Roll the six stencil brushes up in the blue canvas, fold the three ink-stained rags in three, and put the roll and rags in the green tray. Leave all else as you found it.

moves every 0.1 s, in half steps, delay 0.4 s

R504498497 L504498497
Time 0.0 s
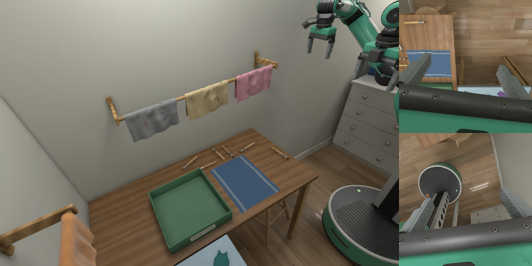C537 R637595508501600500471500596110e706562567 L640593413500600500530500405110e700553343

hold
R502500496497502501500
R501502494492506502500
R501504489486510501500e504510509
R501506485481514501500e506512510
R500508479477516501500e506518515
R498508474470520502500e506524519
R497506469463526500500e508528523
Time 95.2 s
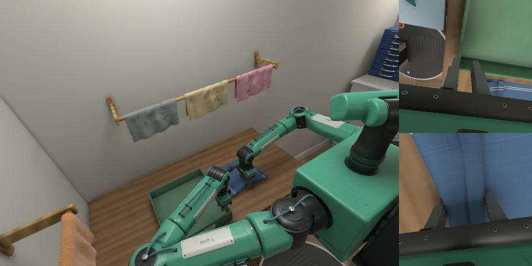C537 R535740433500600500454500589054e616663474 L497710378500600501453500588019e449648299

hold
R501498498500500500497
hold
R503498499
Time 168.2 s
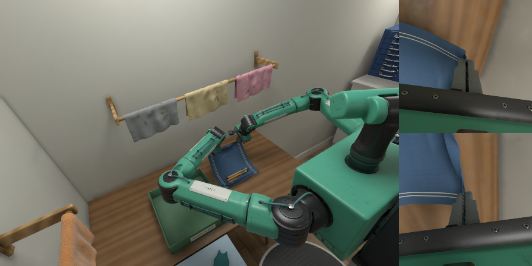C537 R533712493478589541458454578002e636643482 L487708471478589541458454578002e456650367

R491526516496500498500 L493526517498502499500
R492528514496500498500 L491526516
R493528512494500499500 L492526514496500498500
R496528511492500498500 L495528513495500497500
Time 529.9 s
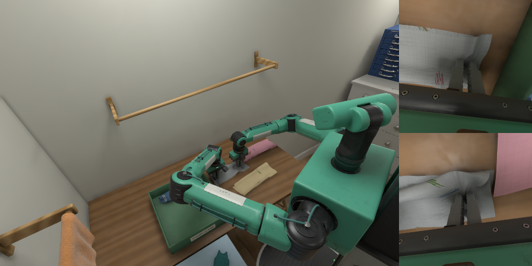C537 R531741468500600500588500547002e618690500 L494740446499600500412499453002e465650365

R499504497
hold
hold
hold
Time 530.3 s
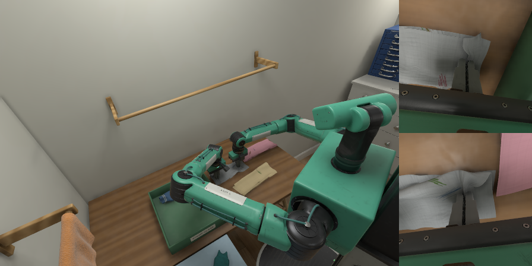C537 R531741467500600501588500547002e617690500 L494740447499600500412499453002e466650366

R500502500 L504504497
R501500498 L504502497
R501496498 L501498498
R501492498 L501494498501500498500
R501488498 L502490496
R501486498 L504486497
R501486498498500499500 L503486499
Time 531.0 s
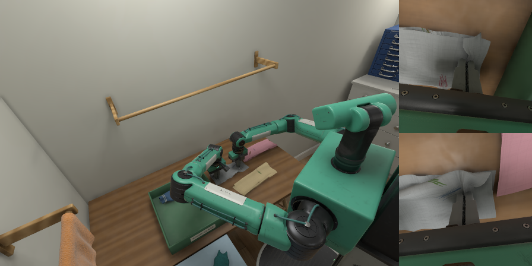C537 R530741467500600500588500547002e617690500 L494740447499600500412499453002e466650365

R501488498 L501486498501502498500
R501488498 L501488498
R501488498 L501490498
R501492498 L501492498
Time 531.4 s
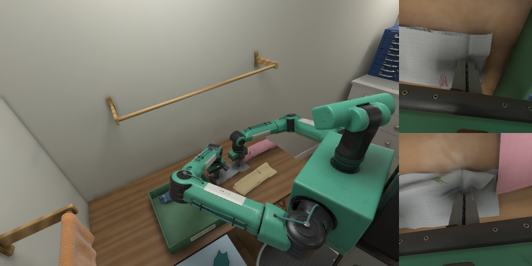C537 R530738467500600500588500547002e617689500 L495738447500600500412500453002e465649365

R501496498 L501494498
L501496498
hold
R501498498
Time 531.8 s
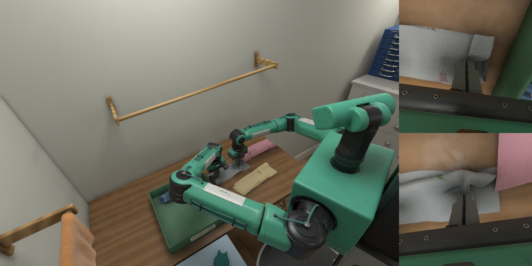C537 R530736467500600499588500547002e617689500 L495736446501600500411501454002e465648364

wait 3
R501502498 L501502498
R501504498 L501504498
R500506500 L501506498
R500508500 L500508500499498502500
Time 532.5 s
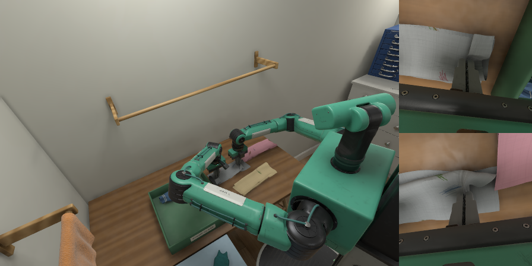C537 R530736467500600499588500547002e617689500 L495736446501600500411501454002e465648364

R501510498502500501500 L501510498
R501508498 L503508499
R501506498 L501506498
R501504498 L501504498
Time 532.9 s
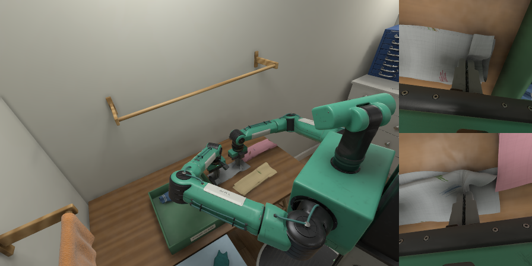C537 R530738467501600499588500547002e617689500 L494737447500600500412500453002e465649365

R501502498 L501504498
R501500498
hold
hold
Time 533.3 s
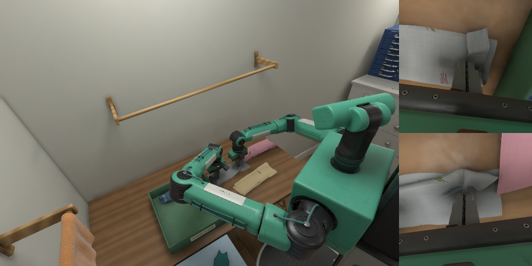C537 R530739467500600500588500547002e617690500 L495739447500600500412500453002e465650365

hold
R501500498499502502500
hold
L501500498
R501498498500500500510 L501500498502500501506
R503498499500500500506 L497500496
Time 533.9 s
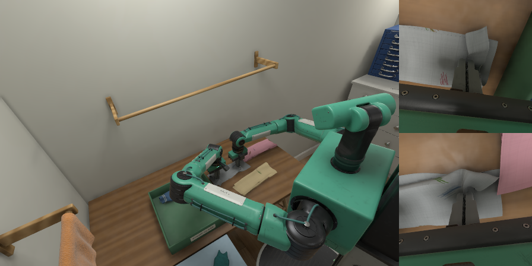C537 R530740467500600500589500546002e617691500 L495739447500600500412500453002e465650365

R506498501500500500510 L496498495500500500509
R506498501 L496498495
R506500501500500500507 L496498495500500500506
R506500501 L496498495
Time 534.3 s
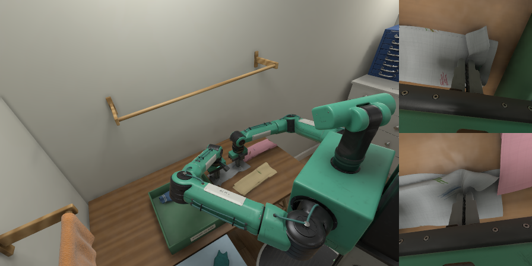C537 R530740467499600500589501546006e618691500 L494740446500600500412500453005e465650365

R506500501502500501506 L496500495500500500506
R508500502 L496500495
R508500502500500500506 L495500497500500500506
R506498501 L495500497
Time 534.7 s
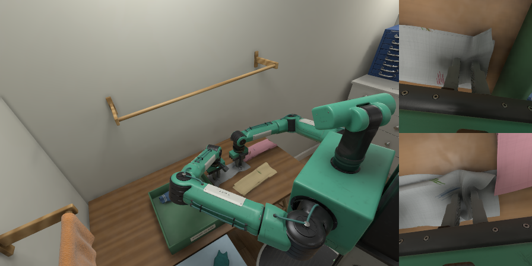C537 R532740468499600499589501546018e619691500 L493740446500600500412500453018e465651364

R506500501500500500506 L494500494500500500506
R506500501 L494500494
R506500501 L496500495
L497500496
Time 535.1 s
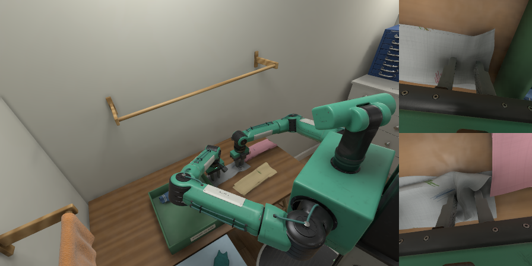C537 R533740469499600500589501546030e620691500 L492740445500600500412500453030e465651363

hold
hold
hold
R501498498
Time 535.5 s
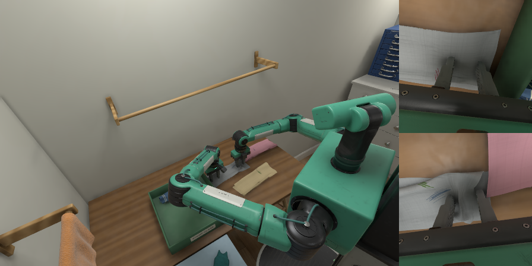C537 R534741469499600500589501546036e622691500 L491740445500600500412500453036e464651362

R501496498501500498500 L499498497
R501492498 L499494497
R501490498501498498503 L501490498502500501503
R501490498 L503490499
R499490497500500500504 L504490497500500500505
R497492496500500500500 L505492498
R496494495500500500508 L506494501500500500507
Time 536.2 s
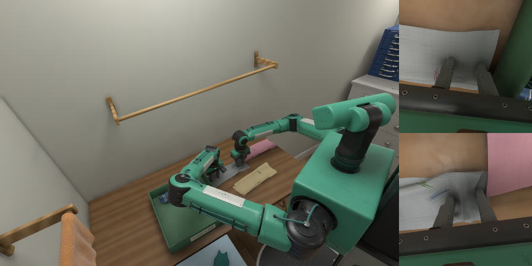C537 R534740469500600500589500546036e621690501 L491740445500600500412500453036e464651362

R495496497 L508498502
R495498497500500500506 L508498502500500500507
R496498495 L506498501
R497496496500500500503 L506498501
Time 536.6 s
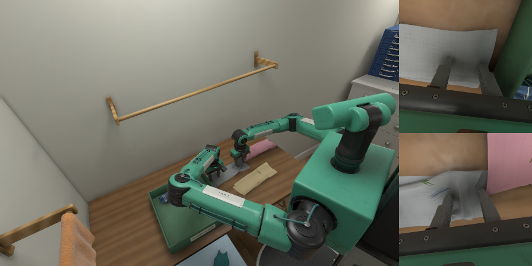C537 R534738469500600500588500547043e620690501 L491738445500600500412500453044e464650362

R497496496 L506498501
hold
hold
L501498498500500500503
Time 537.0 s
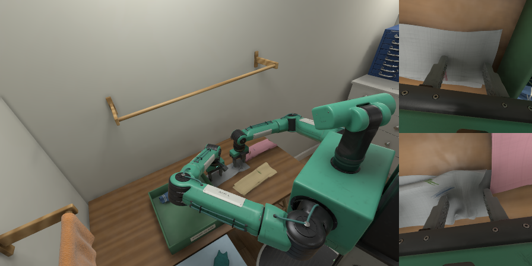C537 R532738468501600500588500547060e619690500 L493738445500600500412500453058e464650363

hold
hold
hold
hold
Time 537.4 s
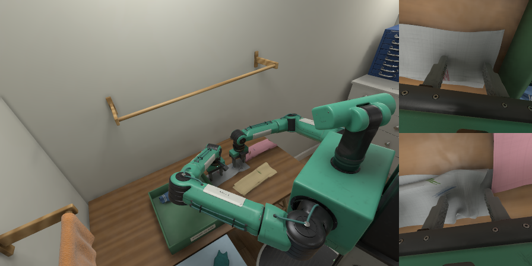C537 R532738468501600500588500547060e619690500 L493738446500600500412500453059e465650363

hold
R499500497 L503498499
R498500495 L504498500
hold
R500500496 L503500499
R498504495502500501500 L504502500
R499506497 L503506499
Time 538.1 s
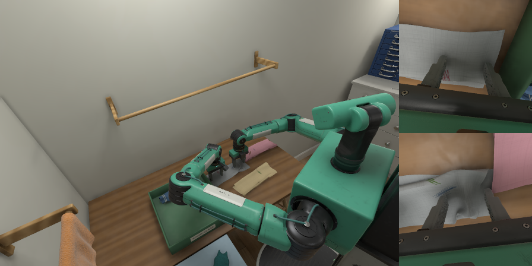C537 R532738468501600500588500547060e618690500 L494738446500600500412500453061e465650364

R501506498 L501508498
R501504498
R501502498 L501502498
hold
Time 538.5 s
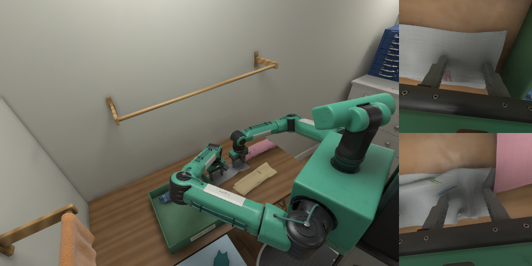C537 R531739467500600501588500547060e618690500 L494739446500600500412500453061e465651364

R501500498
hold
hold
hold
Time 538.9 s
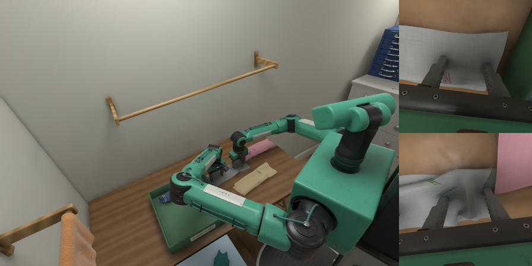C537 R531740467500600501588500547060e618691500 L494740446500600500412500453061e465651364

R501502498 L501502498501502498500
R501506498497500501500 L501506498
R501506498 L501508498
R501508498500500500500
L501510498500500500500
R499508497500500500494 L503508499500500500494
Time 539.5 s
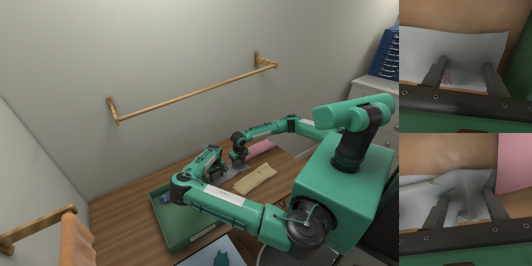C537 R531741467500600500588500547060e618691500 L494740446500600500411501454061e465652364

R497508496 L504508500
R497508496499500502495 L506508501501500498494
R496508495 L506508501
R494508494497500501494 L508508502501500498494
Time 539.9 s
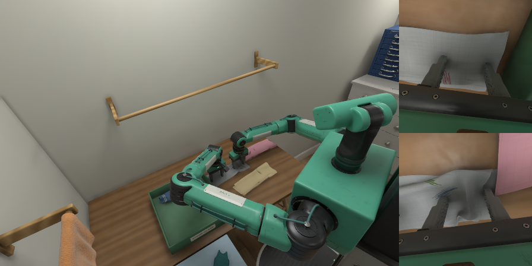C537 R531741467500600500588500547055e618691499 L494740446499600500411499454055e465652365

R494506494 L508508502
R496506495499500502494 L508508502501500498494
R494506494 L508508502502500496500
R494506494498500504494 L509508500503500495494
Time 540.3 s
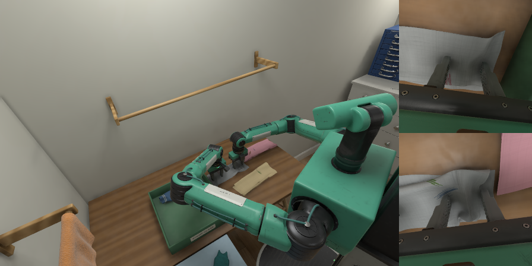C537 R531741467500600500588500547045e617691499 L495740447499600500411499454044e465652365

R494506494496500507500 L509506500504500493500
R496506495495500509493 L509508500503500490493
R496506495495500509500 L509508500503500490500
R494506494495500509495 L508508502505500491494
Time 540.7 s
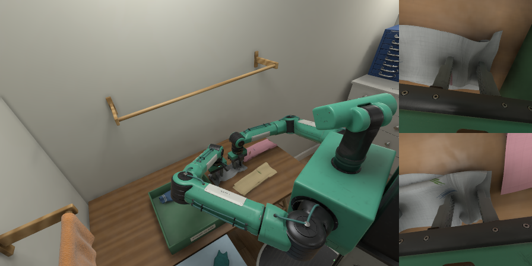C537 R529741466500600500588500547033e616692499 L496740448500600501411500454033e466652366

R494506494495500509500 L510508503506502489500
R494506494495500509493 L511508501506502489494
R494508494495500509500 L509508500505500491500
R496506495495500509495 L509508500505500491495
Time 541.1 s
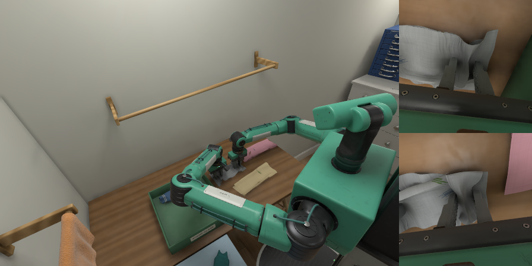C537 R528740465494600497588507547023e618693499 L497740448505600503412506453022e465654364

R496506495495500509500 L508508502504500489500
R494506494495498509494 L508508502504500489493
R494506494495498509494 L509508500505500491493
R496506495493500508500 L509508500505500491495
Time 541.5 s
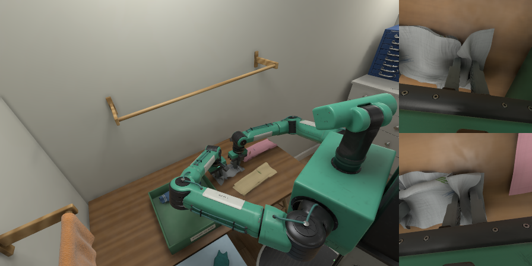C537 R527740465489599495588512546012e620694499 L498740449510599506412512454013e464655362

L507508499503500495495
R499506497499500502500 L505508498501500498495
hold
hold
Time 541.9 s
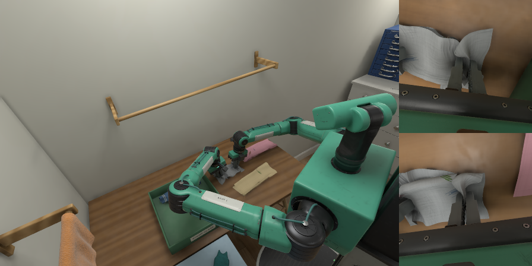C537 R526740464483598491587519546004e622695499 L499740450517598509413519455009e463657360

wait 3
L503506499
R499504497
L502504496
R501502498 L502502496
R501498498 L501500498
R501494498 L502496496
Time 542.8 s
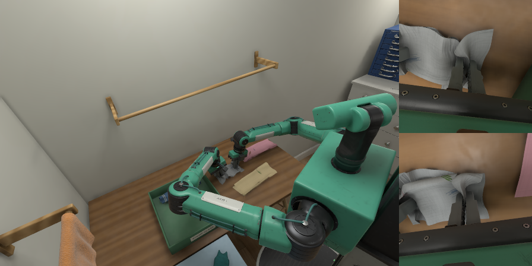C537 R525740464482598490586521546004e623695499 L500739450518598510413521455008e463658360

R502488496 L500490496
R504484497 L499484497
R503484499 L499484497
R503484499 L501484498
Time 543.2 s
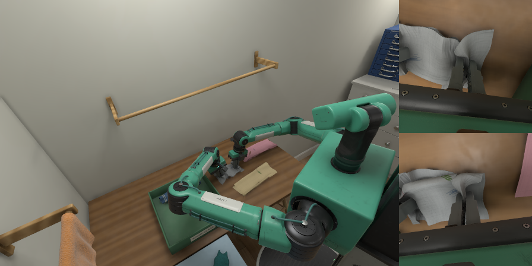C537 R525740464482598490586521546004e623695499 L500739450518598510413521455008e462658359

R503484499 L501484498
R503484499 L499484497
R501484498 L499484497
R501486498 L501486498
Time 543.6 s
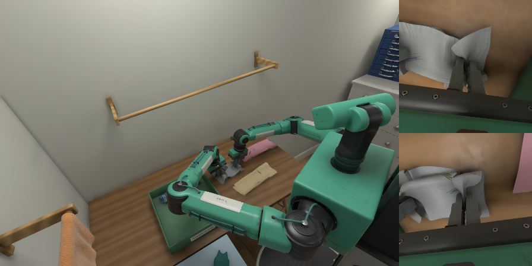C537 R526737464482598490586521546004e623694500 L500736449518598510413521455008e462657359

R503490499 L501490498
R503492499 L501494498
L501496498
hold
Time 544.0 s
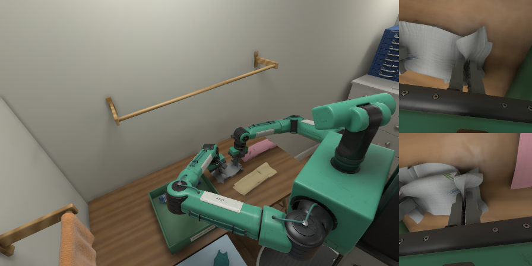C537 R526734464482598490586521546004e623693500 L499733449518598510413521455008e462655358

hold
R501500498 L501500498
R501504498 L501504498
R500508500 L501506498
R498510499 L503508499
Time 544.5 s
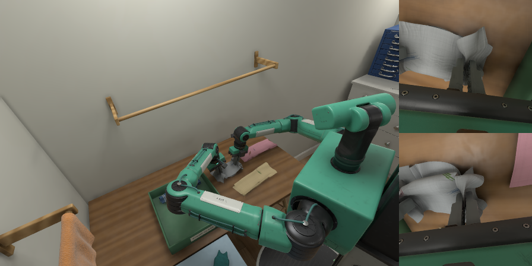C537 R526733464482598490586521546004e623692500 L499732449518598510413521455008e462655358

R499510497 L503512499
R499510497 L503514499
R499512497 L503512499
R501512498 L503510499
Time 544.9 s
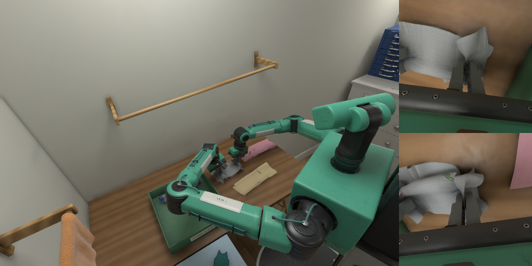C537 R526735464482598490586521546004e623693500 L500734449518598510413521455008e462656358

R501512498 L501510498e502506508
R499510497 L501510498e503502506
R499508497 L502506501
R501504498 L501504498
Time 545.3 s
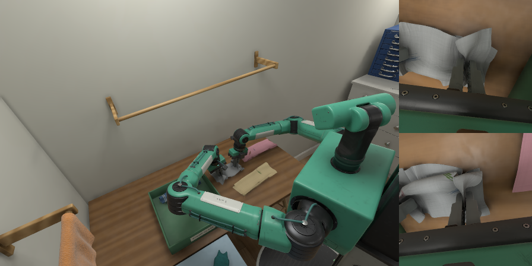C537 R526737464482598490586521546004e623694499 L500737450518598510413521455008e462657359

hold
L501500498
hold
hold
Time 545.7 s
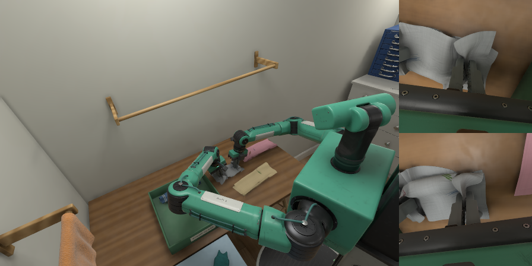C537 R525739464482598490586521546004e623695499 L500738450518598510413521455008e462658359

hold
R501500498500502500500 L501500498498498499500
hold
R501500498 L503502499
R500500500502500501506 L501500498500500500510
R502500501503500499500 L499500497499500502505
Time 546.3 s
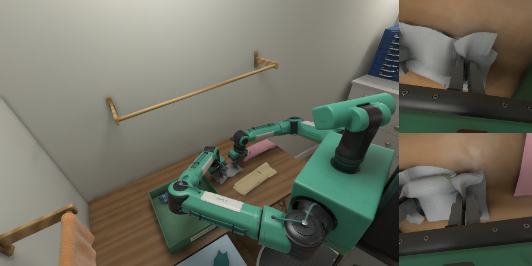C537 R526739464482598490586521546004e623696499 L500739450518598510413521455008e462658359

R506498501503500495506 L497498496498500504507
R506498501503500495500 L496498495497500505500
R506500501503500495505 L496498495497500505505
R506500501503500495500 L496498495499500506500
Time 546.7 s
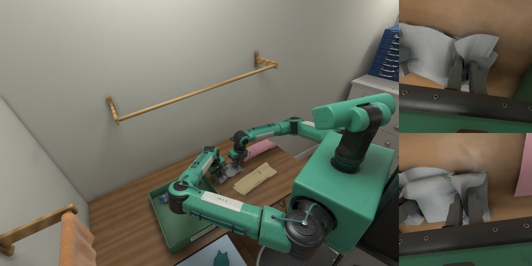C537 R526740464482598491587520545009e623696499 L500739450518598509414520454014e463658360

R506502501503500495506 L496500495499500506505
R506500501502500496500 L496500495498500504500
R508502502502500496506 L496502495498500504505
R508502502503500495500 L497502496497500505500
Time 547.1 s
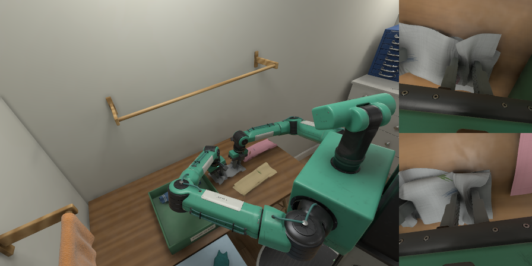C537 R527740465486599493587516546020e622695499 L499739449515599507413517453024e463657361

R508502502503500495506 L497502496497500505506
R508500502503500495500 L495502497497500505500
R508500502503500495506 L494502494497500505505
R506502501502500496500 L494502494498500504500
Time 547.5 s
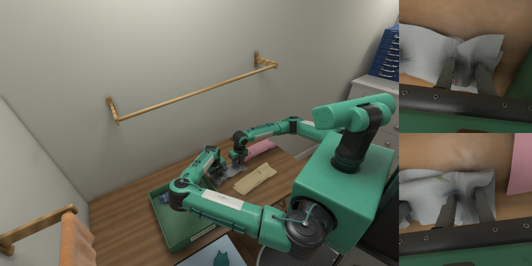C537 R528740465489599495588512546032e621694499 L498739448511599505413512453033e463656362

R506500501502500496505 L496502495499500502506
R508500502 L496500495499500502500
R505500503500500500506 L494500494500500500505
R506500501 L494500494500500500500
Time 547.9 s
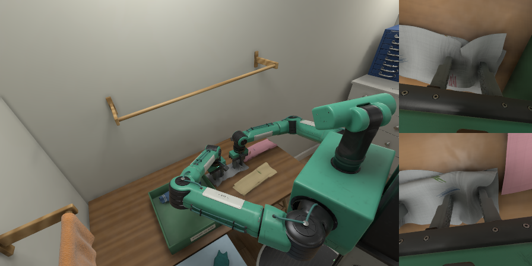C537 R529740466493600497588508546043e620693499 L497740448507600503412508453044e464655363

R508500502500500500506 L496500495500500500506
R508500502 L495500497
R508500502 L495500497
L496500495
